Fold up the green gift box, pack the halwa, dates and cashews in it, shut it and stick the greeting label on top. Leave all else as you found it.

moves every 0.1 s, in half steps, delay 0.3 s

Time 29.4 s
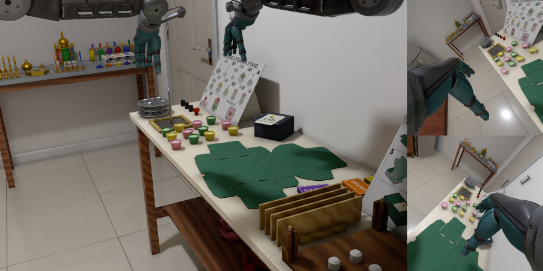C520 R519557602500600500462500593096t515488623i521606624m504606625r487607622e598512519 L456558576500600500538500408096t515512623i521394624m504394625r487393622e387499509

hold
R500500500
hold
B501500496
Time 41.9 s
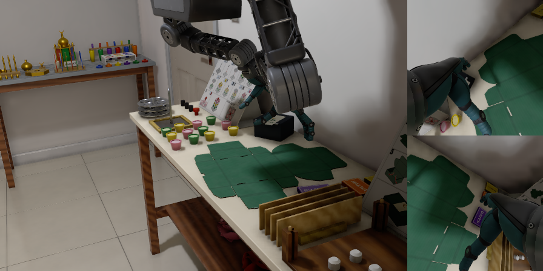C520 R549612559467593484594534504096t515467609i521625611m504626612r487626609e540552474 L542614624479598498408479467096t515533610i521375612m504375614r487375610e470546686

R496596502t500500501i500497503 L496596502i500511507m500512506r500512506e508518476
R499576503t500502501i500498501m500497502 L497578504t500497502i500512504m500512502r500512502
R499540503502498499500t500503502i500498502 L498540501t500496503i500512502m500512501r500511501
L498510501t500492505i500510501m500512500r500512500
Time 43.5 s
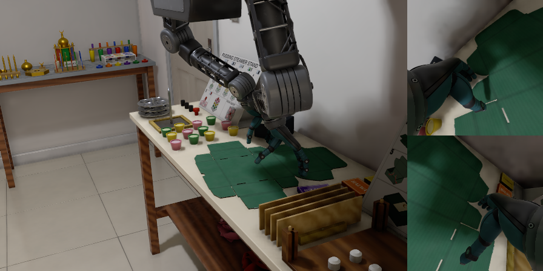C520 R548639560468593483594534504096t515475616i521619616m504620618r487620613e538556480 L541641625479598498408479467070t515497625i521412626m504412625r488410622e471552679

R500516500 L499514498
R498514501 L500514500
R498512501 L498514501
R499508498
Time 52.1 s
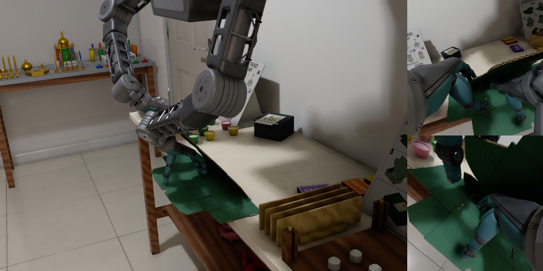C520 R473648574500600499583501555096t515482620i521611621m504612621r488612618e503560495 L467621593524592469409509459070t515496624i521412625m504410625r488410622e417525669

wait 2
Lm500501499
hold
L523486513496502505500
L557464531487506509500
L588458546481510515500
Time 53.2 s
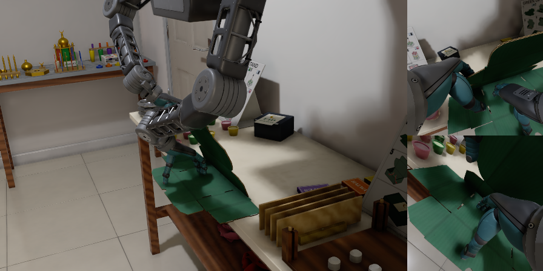C520 R473648574500600499583501555096t515482620i521611621m504612622r488612618e503560495 L476616598517591462408501462070t515496624i521411625m504411624r488411622e421521679

L548532588501518520500
L524548589506520520500
L509560577508522520500
L501574545511520521500
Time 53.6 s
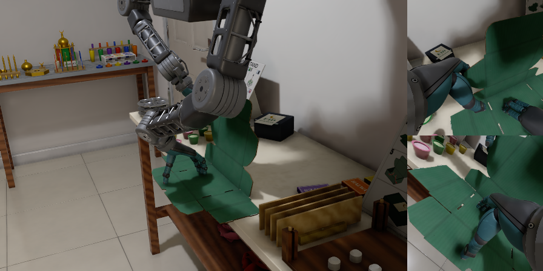C520 R473648574500600499583501556096t515482620i521611621m504612622r488612618e503560495 L493615608501588453405486472070t515496624i521411625m504412626r488411622e432519692

L498588505515518519500
L490578469512514514500e522574468
L480550449509510509500
L461524453511512503500
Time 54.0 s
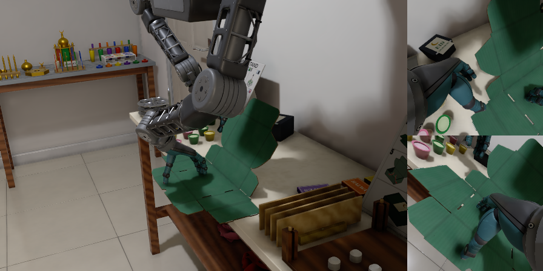C520 R473648574500600499583501555096t515482620i521611621m504612622r488612618e503560495 L496625625482589458405474486070t515496624i521411625m504411625r488411622e442519698

Rm502498501 L444506462513518500500
L437500475517524493500
L445498482515526485500
L458496479513530482500
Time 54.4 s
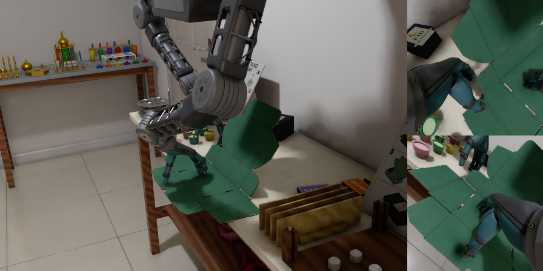C520 R473648574500600499583501556096t515482620i521611621m504612622r488612618e503560494 L492639617470590468406466493070t515496624i521411625m504411625r488411622e444531691

Rm502498502 L469492480511532483500i500501500
L479490477509534484500
L486488478508536485500
Rm502498503 L491490475509536486500
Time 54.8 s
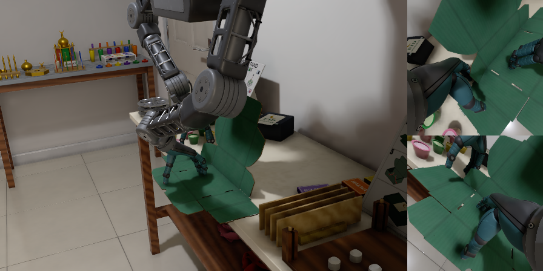C520 R473648574499600499583501556096t515482620i521611621m504612621r488612618e503560494 L481639613473595484404474507071t515496624i521410625m504411625r488411622e438531688

L499492476510536488500i501501500e511512499
L504496473511536490500e516518496
L508498473511536492500
L514502470508536494500
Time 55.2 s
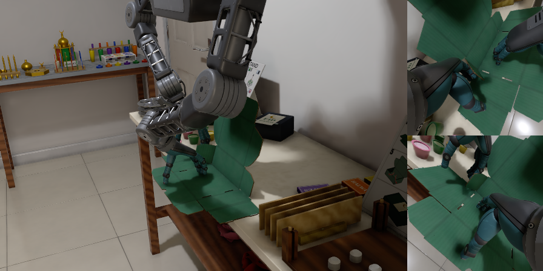C520 R473648574499600499583501556096t515482620i521611621m504612622r488612618e503560494 L478637609481598496406483530070t515496624i520411625m504411625r488411622e437531687

L520506469504538498500
Rm502497502 L533508469502536499500i500499500
L548506468502530499500
L557506475500522500500
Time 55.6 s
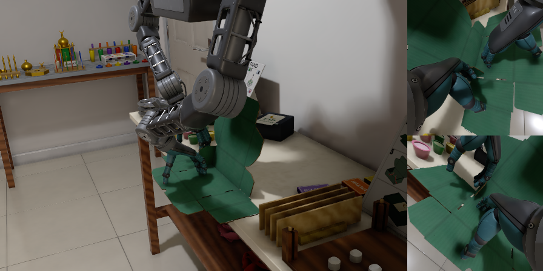C520 R473648574500600499583501555096t515482620i521611621m504612622r488612618e503560494 L479637603488599507416486552069t515496624i521412625m504411625r488411622e440535686

L558508485501514502500
L543506495r500499500
L521502498500502500500r500498500
Rm502497502 L505502502r500497500
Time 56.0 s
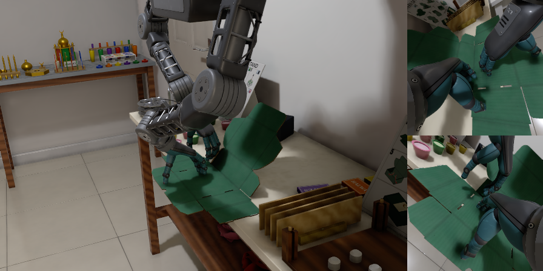C520 R473648574500600499583501555096t515482620i521611621m504612622r488612618e503560494 L486638598490599510428486568070t515496624i521411625m504411625r488411622e449542684

hold
Lr500497500
Lr499497500
R502510499495496507500 L495498503r499497500
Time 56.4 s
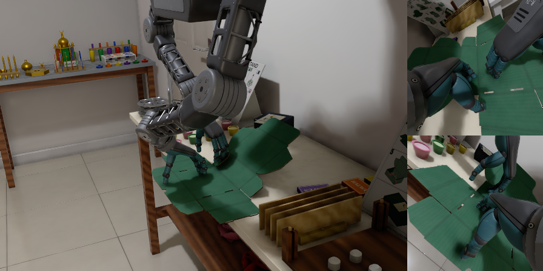C520 R473648574500600499583501556096t515482620i521611621m504612622r488612618e503560494 L493639596490599510431486571070t515496624i521411625m504411625r488412622e453544684

R503492496497488506500e522502486 L479496507r499497500
R504474495498480505500 L461492512
R510474493499470503500m501500500 L451482510502502499500r500499500
R516484487500464500500m499502499 L448470505504504495500
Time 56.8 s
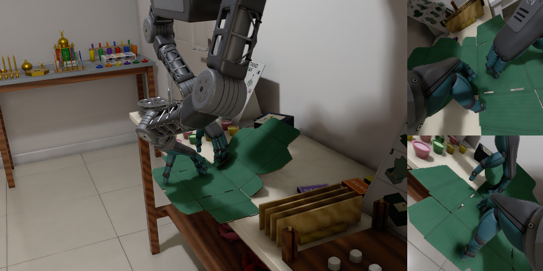C520 R473648574499600499583501556096t515482620i521611621m504612622r488612618e503560494 L493639596490599510431486571070t515496624i521411625m504411625r487410622e453544684

R526494484502460499500m498503498 L449462502507506492500r501502500
R526496482502460499500 L448462500509508491500e472474508
R526498482502460499500m499501499 L443478499511510490500e476482501
R526498484502460499500 L440496498511514487500
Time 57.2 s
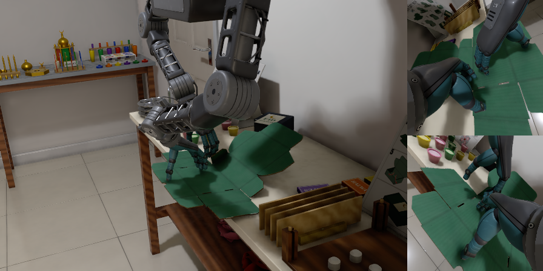C520 R476644572499600498571502571096t515482620i521611621m506610624r488612618e511560488 L484635598492599512432486572070t515496624i521411625m504411625r487408622e447539686

R527500486502460499500 L435506496513516486500
R525502487502460499500e562492485 L432508495512516485500
R526502489500462500500 L433510493512516485500
R526502489501462502500 L436512486513516486500
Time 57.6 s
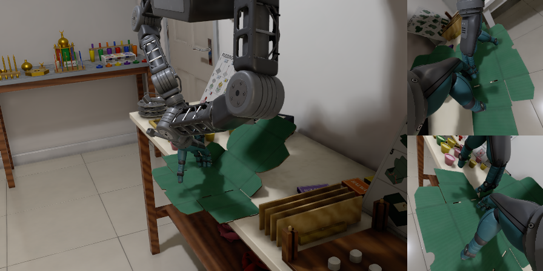C520 R481643569500600499547501588096t515482620i521611621m504612622r488612618e523558482 L473630598501598519436486575070t515496624i521411625m504411625r488410622e441535686

R526502489501460502500 L437514479512514485500
R527504486500460500500 L436518473511512483500
R527504490500460500500 L435522471511512483500
R522504491501460502500e564488509 L435526471511512483500
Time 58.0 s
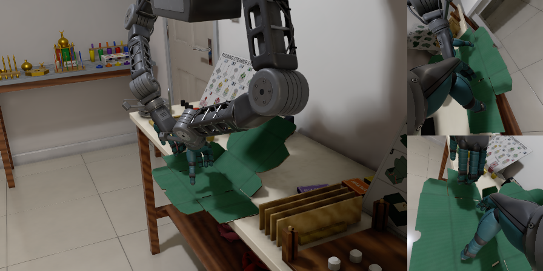C520 R486643567500600500521500598096t515482620i521611621m504612622r488612618e535556479 L460632597514595527443485581070t515496624i521411625m504411625r488410622e435534682

R521504493501462502500e565488516 L440530473511512483500
R519506492500462500500e561490522 L445534473509512484500
R514508493500466500500 L454538477509512484500
R512510496500472500500 L462540479509512482500
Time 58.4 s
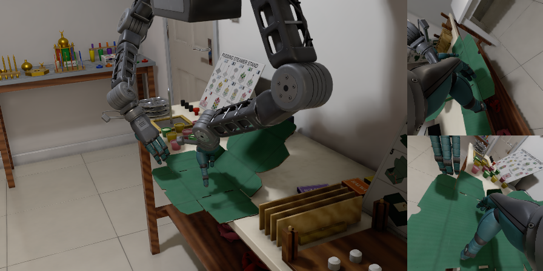C520 R491644564500600500492500600096t515482620i521611621m504612622r488612618e547554479 L448636591528590533449485585070t515496624i521411625m504411625r488410622e431538673

R505516497500484500500 L473544483509510482500
R504520500 L480548483509510482500
R501524497 L486554482508508480500
R502522499 L490552485507508483500
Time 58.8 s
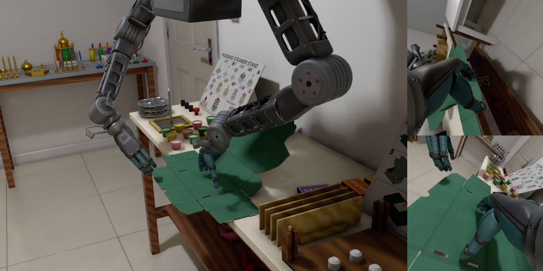C520 R495645563500600501470499596096t515482620i521611621m504612622r488612618e558552483 L439642587540584535454486587070t515496624i521411625m504411625r488410622e429544661

R500514500 L496532493503504489500
R500512500497500499500 L497512499503502496500
Rt501501500
R501512497
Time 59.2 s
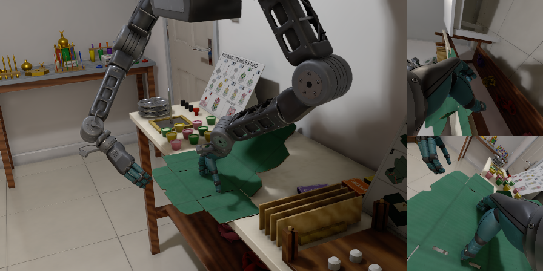C520 R495649563500600502466498594096t515482620i521611621m504612621r488612618e558552484 L436653583556574537458487590070t515496624i521411625m504411625r488410622e431550646

hold
Rm501501502
Rt501505502m501502500
Rt501509503i500497501m501500500
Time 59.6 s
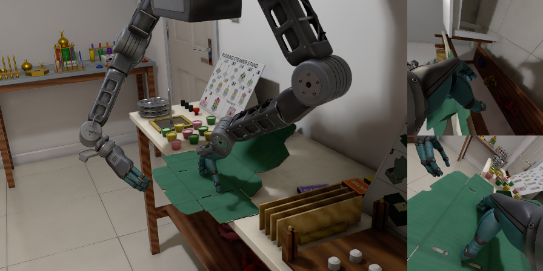C520 R495649563500600502466498594096t514481620i521611621m504611621r488612618e557553484 L436654582557573537458487590070t515496624i521411625m504411625r488410622e431551644

Rt501513504i500495502m500499500 L497498504
hold
Rt501514504i500496501m500498501
L498500501
L510516502501502497500
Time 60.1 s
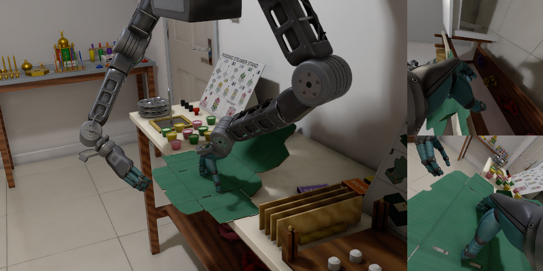C520 R495649563500600501466499594096t514482620i521608622m503612620r488612618e558553484 L436654582557573537458487590070t515496624i521411625m504411625r488410622e431551644

R502516499 L526538502503502489500
R502516499t501514504 L537534505504500486500
L532502506503496492500
R502516499500500500500 L520466508500492500500
L509444504498490505500
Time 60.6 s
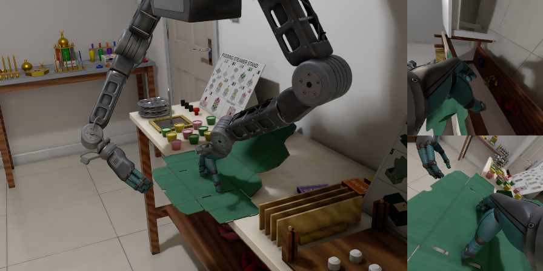C520 R495649563500600501466499594096t514483620i521606622m503612620r488612618e558553485 L438657583560571537459487590070t515496624i521411625m504411625r488410622e433553641

R502516499t501512503i500499501 L511434503496486509500
L522432502493482513500r498500500
L532436506490478519500e491472564
Rt501510502 L540444508484476522500r497500500
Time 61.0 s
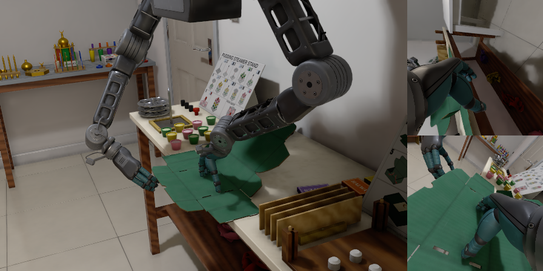C520 R495649563500600501466499594096t514484621i521606622m503612620r488612618e558553485 L442653583560570540455488588070t515496624i521411625m504411625r489410621e432552645

Rt501508502i500501500 L544456511481476524500
Rt501506502m501499502 L546468510479478525500r496500500
Rm501499501 L547480512479478525500r496499500
Rt501504501i500501499 L549488512480476522500
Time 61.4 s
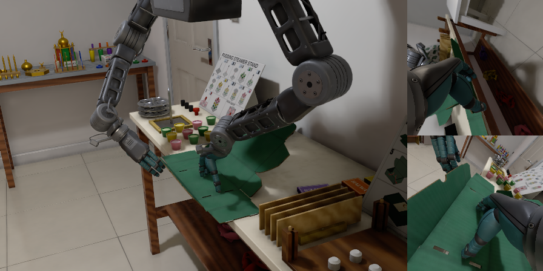C520 R495649563500600501466499594096t514484621i521607623m503612621r488612618e558553485 L447641584544579543444486582070t515496624i521411625m504411625r489411621e430546657

Rt501503501i500502499 L549498512480476522500
Rt501502501 L548508513480476522500
Rt501503501 L538510512484482517500r498497500
Rt501505501
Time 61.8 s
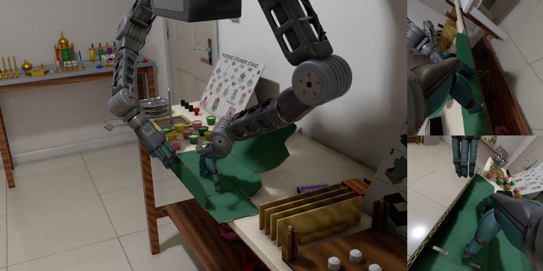C520 R495649563500600501466499594096t515484621i521607623m502612621r488612618e558553485 L454637585524590536436487576070t515496624i521411625m504411625r488412621e430542666

L506504503498496501500
Lr498496500
Rt501506502i500498501m502499502
Rt500508502 L478502498505500493500r499496500
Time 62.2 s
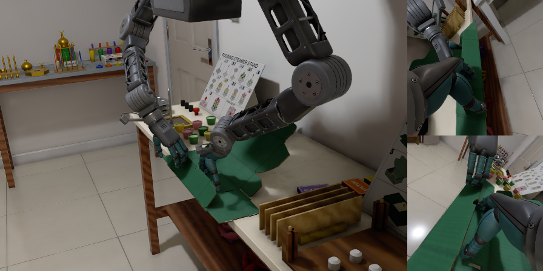C520 R495649564500600501466499594096t515483620i521609622m502611621r488612618e558553485 L462638587507596527428486568070t515496624i521411625m504411625r487412621e433542670

Ri500497501m502498502 L445500486513498482500r499495501
L419510479517500473500r500497501
Rt500507502i500499500m501499501 L416528486517502468500
Rt500506502 L429540515515506469500r501500500
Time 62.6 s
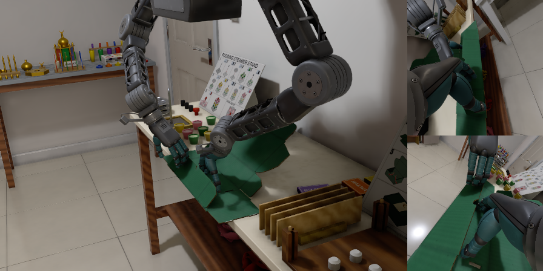C520 R495649563500600501466499594096t515484620i521609622m503612621r488612618e558553485 L461638587509596528427487567070t515496624i521411625m504411625r486410621e432542669

L445544545512506476500r501502499
L466538568504506482500
L486528573498506488500r501502500
Rt501506502i500501500 L509516565489510492500r501501500
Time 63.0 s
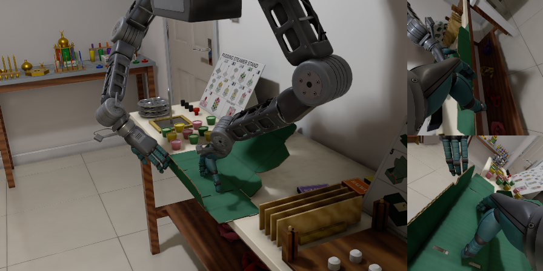C520 R495649563500600501466499594096t515484621i521607622m503612621r488612618e558553485 L448641584526589537426494567070t515496624i521411625m504411625r486407622e427544657

L532506551483514498500e535494567
L544498536476516501500
Rt501505501 L544494527471516504500
Rt500504501m501500501 L539492518468514508500r499500500
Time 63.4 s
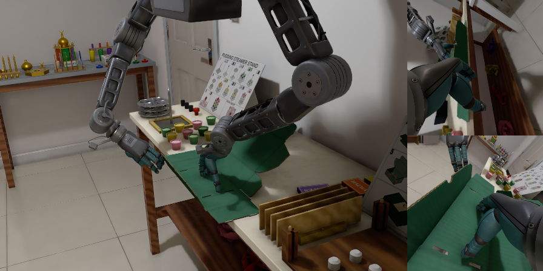C520 R495649563500600501466499594096t514484621i521608622m503612621r488612618e558553485 L443648598540585536430503571070t515496624i521411625m504411625r487410622e430544662

Rt500503501i500501499 L540490511468514512500
L539486502470512516500
L538484496469510519500r499499500
Rt500506502i500499501 L536482483472506524500
